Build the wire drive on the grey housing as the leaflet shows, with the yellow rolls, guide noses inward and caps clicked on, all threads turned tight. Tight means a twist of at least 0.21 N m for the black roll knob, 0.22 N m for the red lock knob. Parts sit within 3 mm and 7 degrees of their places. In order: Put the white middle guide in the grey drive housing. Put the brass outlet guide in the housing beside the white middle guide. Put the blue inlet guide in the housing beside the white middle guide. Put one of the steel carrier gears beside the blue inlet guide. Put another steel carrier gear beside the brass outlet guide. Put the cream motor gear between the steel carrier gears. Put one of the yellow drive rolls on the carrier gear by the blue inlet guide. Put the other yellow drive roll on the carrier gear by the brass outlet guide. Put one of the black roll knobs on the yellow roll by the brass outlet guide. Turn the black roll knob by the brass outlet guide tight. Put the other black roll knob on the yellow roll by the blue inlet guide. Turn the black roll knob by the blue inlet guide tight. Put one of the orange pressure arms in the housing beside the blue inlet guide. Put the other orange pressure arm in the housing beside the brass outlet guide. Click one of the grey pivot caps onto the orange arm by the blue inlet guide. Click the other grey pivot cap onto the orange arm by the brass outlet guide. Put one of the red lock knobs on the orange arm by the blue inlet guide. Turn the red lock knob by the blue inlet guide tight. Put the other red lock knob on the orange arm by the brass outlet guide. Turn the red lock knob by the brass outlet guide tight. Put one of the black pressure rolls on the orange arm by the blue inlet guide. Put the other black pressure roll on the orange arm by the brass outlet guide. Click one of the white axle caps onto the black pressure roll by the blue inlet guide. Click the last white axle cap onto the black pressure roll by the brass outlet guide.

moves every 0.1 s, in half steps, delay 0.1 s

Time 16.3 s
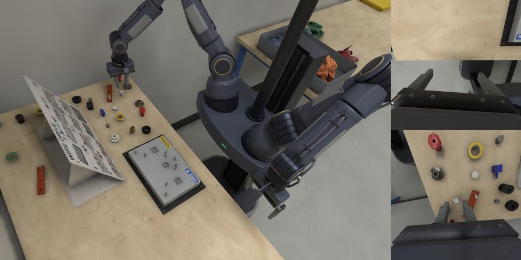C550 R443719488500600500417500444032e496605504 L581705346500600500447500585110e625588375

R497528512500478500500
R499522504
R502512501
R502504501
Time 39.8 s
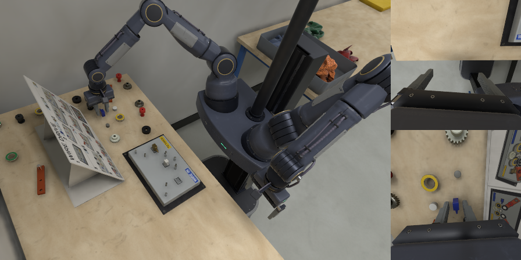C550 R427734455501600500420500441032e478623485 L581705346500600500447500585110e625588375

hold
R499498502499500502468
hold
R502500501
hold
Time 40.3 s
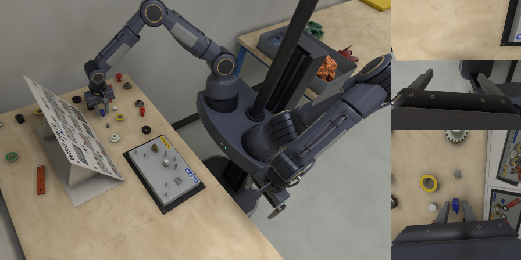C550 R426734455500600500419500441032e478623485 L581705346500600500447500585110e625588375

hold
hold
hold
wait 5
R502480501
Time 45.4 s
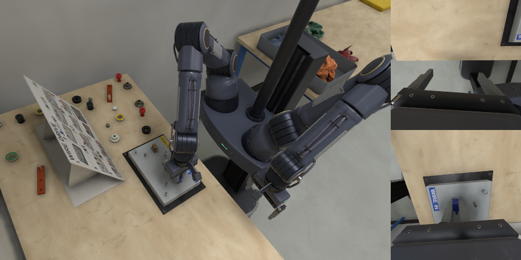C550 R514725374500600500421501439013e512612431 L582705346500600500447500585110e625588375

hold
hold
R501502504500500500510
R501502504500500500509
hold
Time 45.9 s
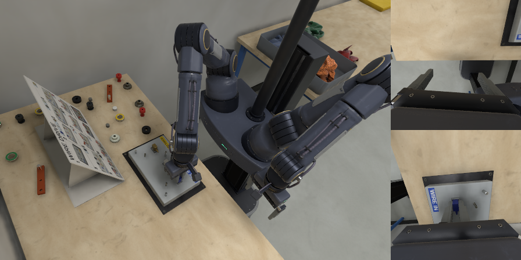C550 R514725374500600500420500439013e512612430 L582705346500600500447500585110e625588375

hold
R499490502
R501474502
R498452508500502500500
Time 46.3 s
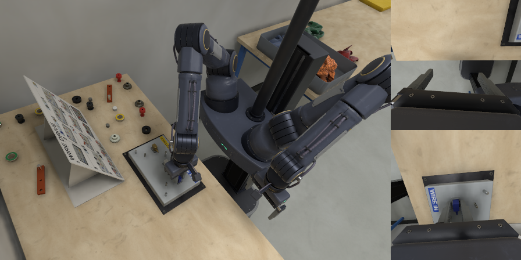C550 R514725374500600500420500439022e512612430 L582705346500600500447500585110e625588375

R494432517500504500500e511460538
R481434541500510500518
R465456570500516500500
R450482598500524500500
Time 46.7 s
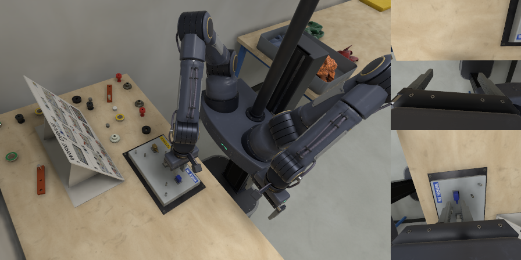C550 R513714377500600500419500442022e513605438 L582705346500600500448500585110e625588375

R442496611500528500500
R441500617500528500500
R440502619500528500500
R440504619500530500500
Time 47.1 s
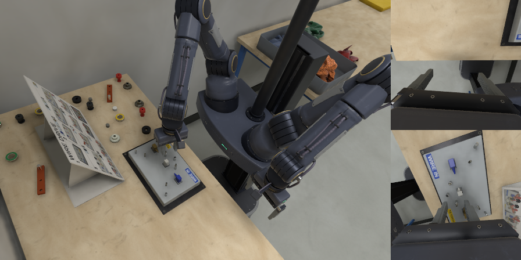C550 R502712398500600500409500458040e510598454 L582705346500600500448500585110e625588375

R441504617502530501500
R441502617502528501500
R441502617500528500500
R440504619500530500500
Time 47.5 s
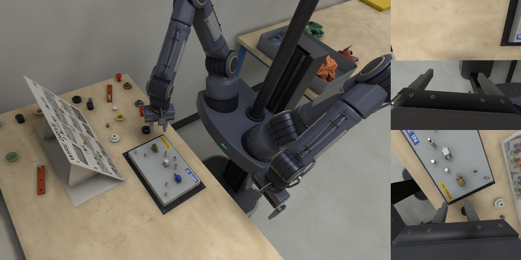C550 R489713422500600500403500478040e508594469 L582705346500600500447500585110e625588375

R440504621502530501500
R441502617502528501500
R441502617500528500500
R441502617500528500500
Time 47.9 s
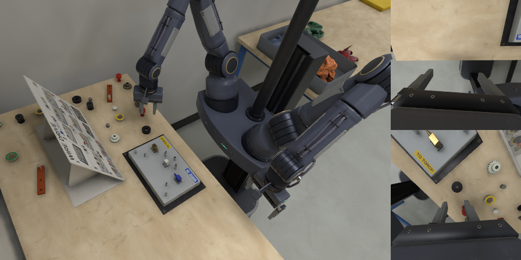C550 R477713447500600500400500498040e508593483 L581705346500600500447500585110e625588375

R441502617502530501500
R440502619501530502500
R443504615499528502500
R440502619500528500500
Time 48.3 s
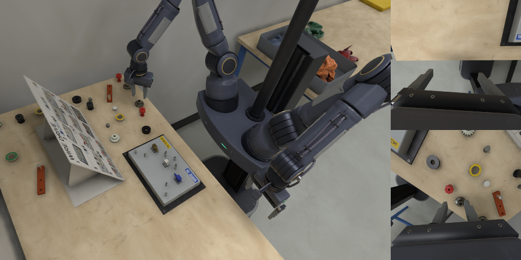C550 R465714471500600500402500519040e508594493 L581705346500600500447500585110e625588375

R441502615502528501500
R444506611502528501500
R449514602500526500500
R460528581500520500500
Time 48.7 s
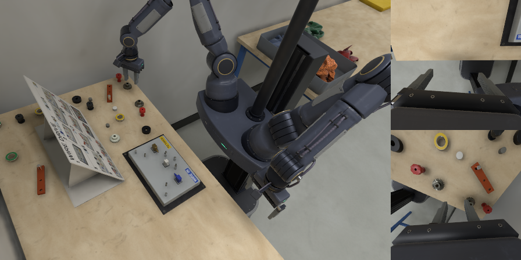C550 R452715494500600500408500538040e504598499 L581705346500600500447500585110e625588375

R474546551501512502500
R489550526501506502500
R498538508
R499520502
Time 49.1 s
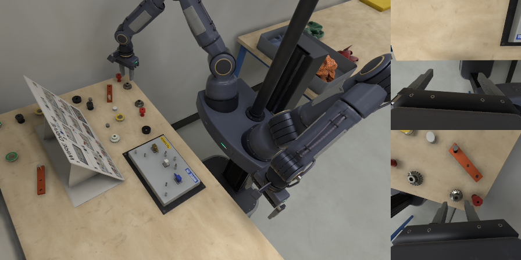C550 R446723506500600500412500548040e496605502 L581705346500600500447500585110e625588375

hold
hold
hold
hold
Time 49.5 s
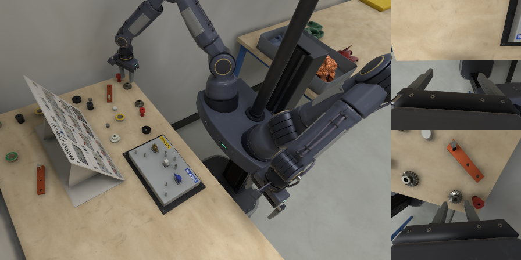C550 R446726507500600500412500548040e495606502 L581705346500600500447500585110e625588375

hold
R502508499
R502518499
R503530497
R502534499
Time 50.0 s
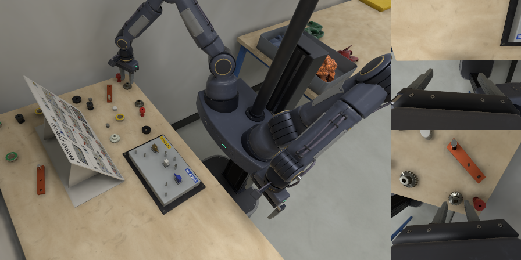C550 R446729506500600500412500548040e493607502 L581705346500600500447500585110e625588375

R501526498
R502516501
R502506501
hold
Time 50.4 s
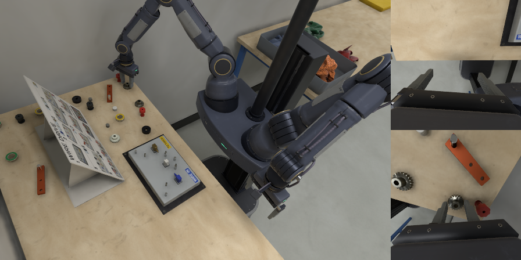C550 R446734506500600500412500548040e490610502 L581705346500600500447500585110e625588375

hold
R502500501500502500460
hold
R502500501500500500500
hold
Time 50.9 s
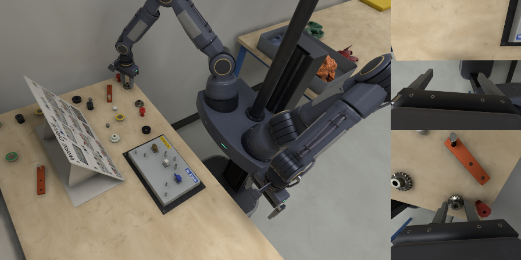C550 R446734506500600500413500548036e490611502 L581705346500600500447500585110e625588375

hold
hold
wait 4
R502482501
R503464497
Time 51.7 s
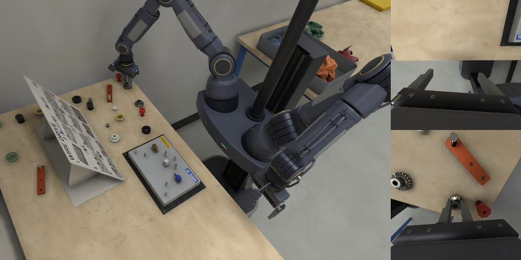C550 R446734506500600500412500548021e490611502 L581705346500600500447500585110e625588375

R510438484500496500500
R521426468500492500500
R535434437500484500500
R550456410500476500500
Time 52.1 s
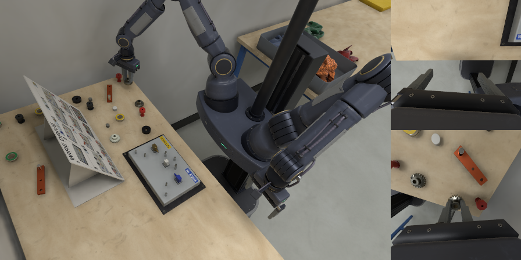C550 R449722502500600500411500545021e497604501 L581704346500600500447500585110e625588375

R561472392500472500500
R565478387500470500500
R565482387498470499500
R565482385498470499500
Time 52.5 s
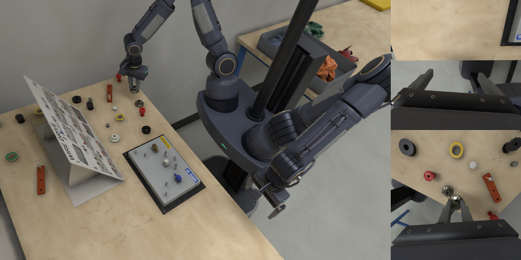C550 R460717480500600501403499526021e505596496 L581705346500600500447500585110e625588375

R567484387498470499500
R564482389500470500500e517486459
R565482385500470500500e514490454
R564482389501470498500e510494455
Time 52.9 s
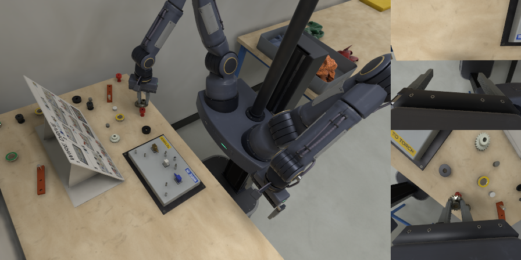C550 R473713456499600500400499505021e509593489 L581705346500600500447500585110e625588375

R567484387499470498500e506496452
R564482389498470499500
R562482390498470499500
R563482386498470499500
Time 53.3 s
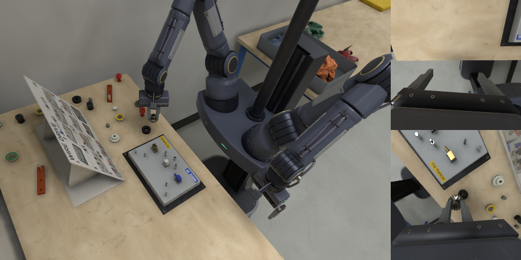C550 R486710433500600500401500483021e511592478 L581705346500600500448500585110e625588375

R564484389500470500500
R565482387500470500500
R564482391498470499500
R563484392498472499500
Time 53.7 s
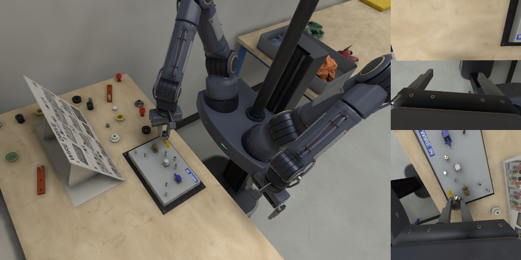C550 R498707409500600501407500463021e512593465 L582705346500600500447500585110e625588375

R557492399498474499500
R549502414498476499500
R534526441498484499500
R521542468500490500500
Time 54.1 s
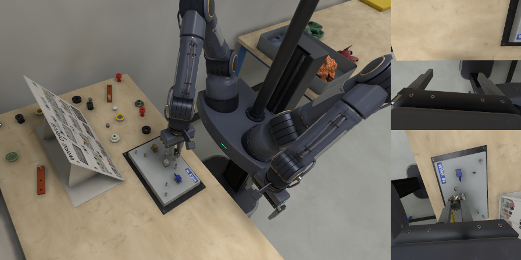C550 R509706389500600500415500447021e513597451 L582705346500600500447500585110e625588375

R509542488
R502528499
hold
R499502504
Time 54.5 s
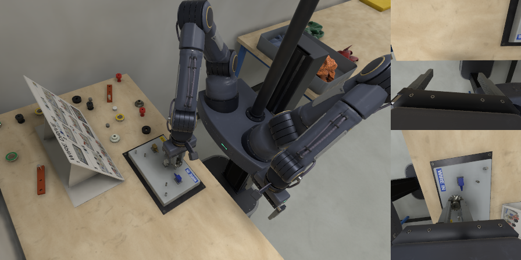C550 R511714386500600500417501444021e513602444 L582705346500600500448500585110e625588375

hold
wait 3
R499498504
hold
hold
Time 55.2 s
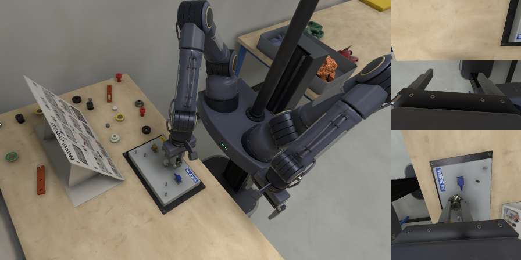C550 R511714387500600500417500444021e513602443 L582705346500600500447500585110e625588375

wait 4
R501500502
R501504502
R501508504
R501508504
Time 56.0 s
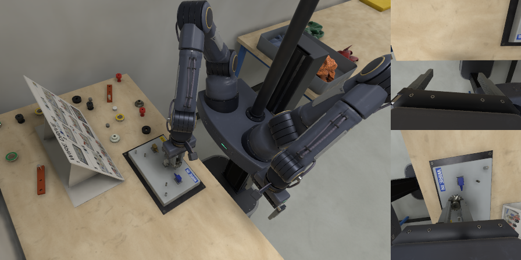C550 R511715387500600500417500444021e512602443 L582705346500600500447500585110e625588375

R501508502
R499510502
R499510502
R501510502
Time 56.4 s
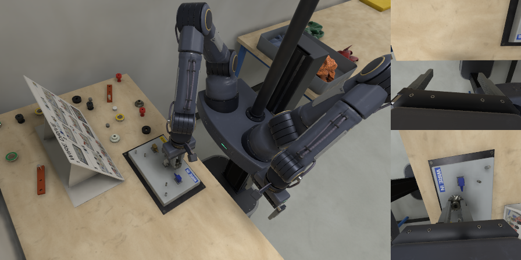C550 R511717387500600500417500444021e512603442 L582705346500600500447500585110e625588375

R501510502
R501510502
R501508502
R501508502
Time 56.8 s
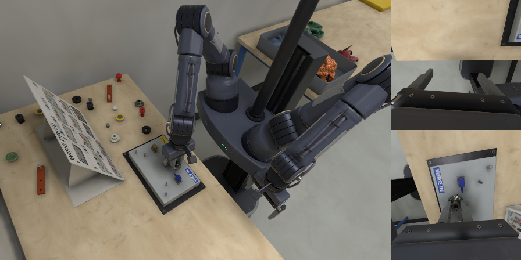C550 R511720387500600500417500444021e512604441 L582705346500600500447500585110e625588375

R501510502
R501510504
R499510504
R499508502
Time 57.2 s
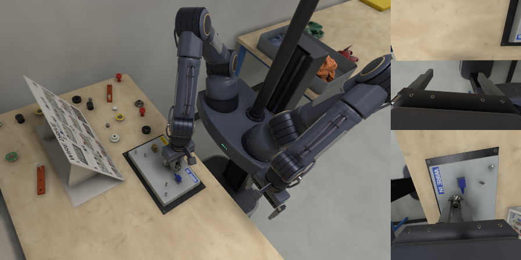C550 R511722387500600500417500444021e512605439 L582705346500600500447500585110e625588375

R501508502
R501510502
R501510502
R499508502
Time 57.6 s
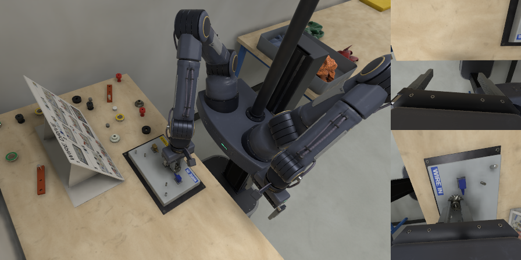C550 R511725387500600500417500444021e511606438 L582705346500600500447500585110e625588375

R499504502
hold
hold
R501500502498500499510
R501500502498500499509
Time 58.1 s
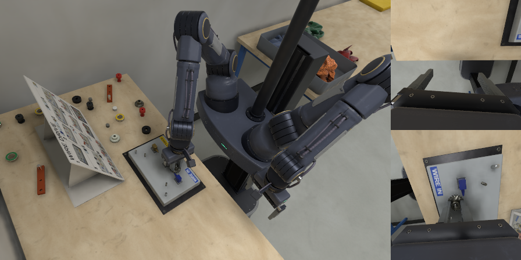C550 R511725387500600500417500444021e511607437 L582705346500600500447500585110e625588375

hold
hold
hold
hold
hold
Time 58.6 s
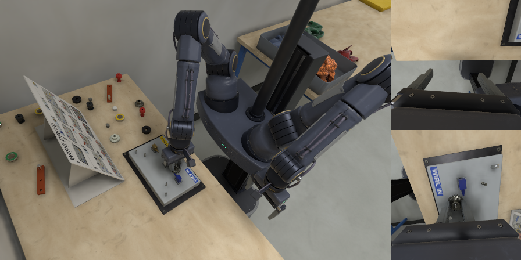C550 R511726387500600500417500444030e511607438 L582705346500600500447500585110e625588375

R499500502
R499490502
R499472502
R498448508
R493428519500502500500
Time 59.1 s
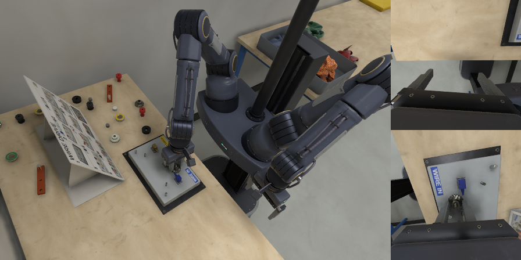C550 R511723387501600500417500444030e511606439 L582705346500600500447500585110e625588375

R481430542500504500509
R462454575500508500500
R449484602502510501500
R438500618502510501500
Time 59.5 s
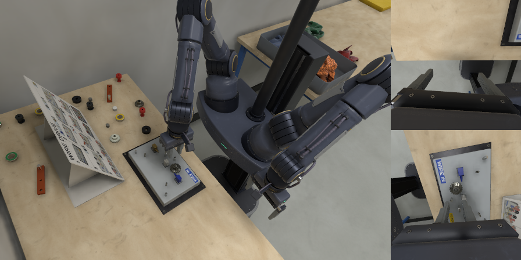C550 R507711395500600499415500447030e511598452 L582705346500600500447500585110e625588375

R437506624500510500500
R438506626500512500500
R439506625500512500500
R437506624500512500500
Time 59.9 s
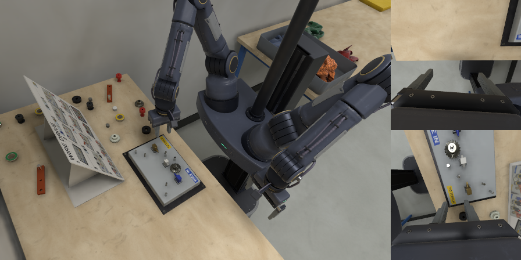C550 R494712419500600499412500453039e509594469 L581705346500600500447500585110e625588375

R436508626500512500500
R439506625502512501500
R439506623502510501500
R437506622500510500500
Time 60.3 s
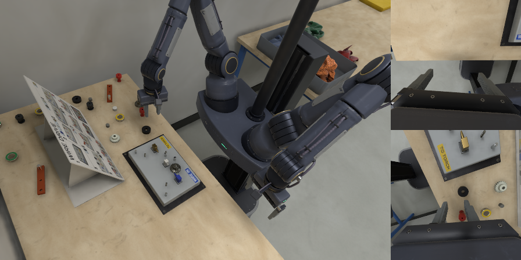C550 R481713445501600499408500461039e508593485 L581705346500600500447500585110e625588375

R437510622499512502500
R441514615501512502500
R453526591502508501500
R469546562502506501500
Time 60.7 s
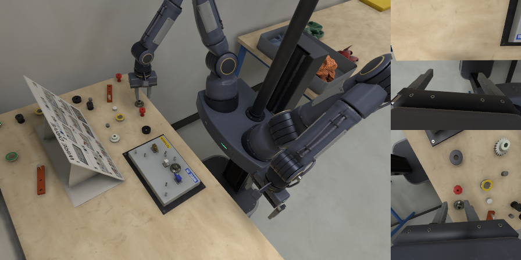C550 R469716469500600499405500468039e508594496 L581705346500600500447500585110e625588375

R486552531
R495542513
R499524504
R502508501
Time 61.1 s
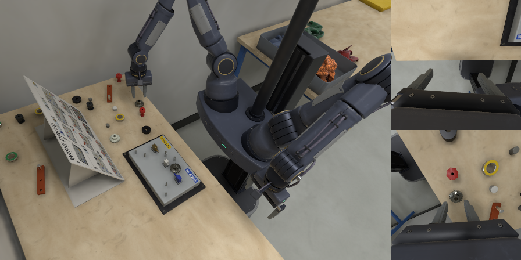C550 R464725478500600500404500471039e501599496 L581705346500600500447500585110e625588375

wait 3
R502500501
hold
hold
R502498501
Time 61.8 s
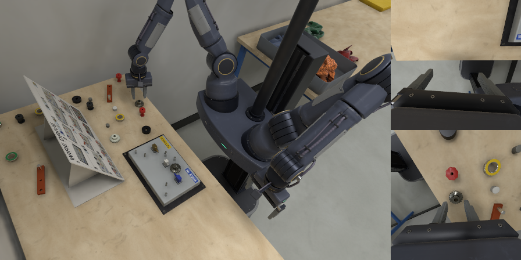C550 R464726478500600500404500471039e500600496 L581705346500600500447500585110e625588375

hold
hold
R502498499
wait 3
R502508501
R502518499
